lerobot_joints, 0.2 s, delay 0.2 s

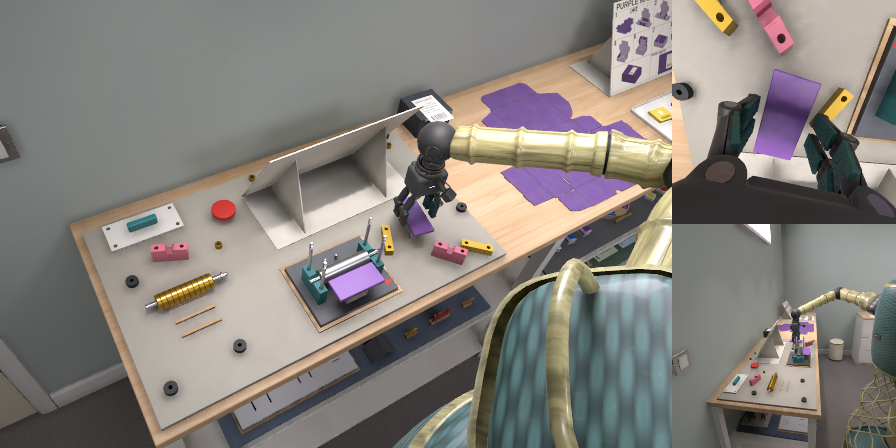R joints 127 80 38 112 -90 -73 -132, 598 -539 87, 0 0 -100, 32 95 0, 70. Torso joints 727. Base. Camera 130 248 1097, 43 -46 -78, -65 -76 10
{"j1.pos": 126.6, "j2.pos": 79.7, "j3.pos": 37.9, "j4.pos": 111.6, "j5.pos": -90.2, "j6.pos": -73.0, "j7.pos": -132.3, "grip.pos": 62, "t1.pos": 727.3, "forward.pos": 0.0, "left.pos": 0.0, "turn_left.pos": 0.0}

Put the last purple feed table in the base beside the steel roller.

{"j1.pos": 126.1, "j2.pos": 79.6, "j3.pos": 37.5, "j4.pos": 111.6, "j5.pos": -90.5, "j6.pos": -72.2, "j7.pos": -132.2, "grip.pos": 62, "t1.pos": 727.3, "forward.pos": 0.0, "left.pos": 0.0, "turn_left.pos": 0.0}
